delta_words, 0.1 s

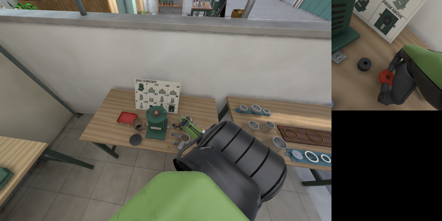R 132 879 485, -1 100 0, 1 0 100, 17, tips 17 24 106, 17 68 108, 6 44 63, -10 43 56. Base. Head -40 53. Camera 893, 0 80 60, 100 0 0

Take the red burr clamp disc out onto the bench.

R right 3 down 17 near 1 ccw 1 close 15t500502499i501494498m500500500r500499501 B500500500 E501500
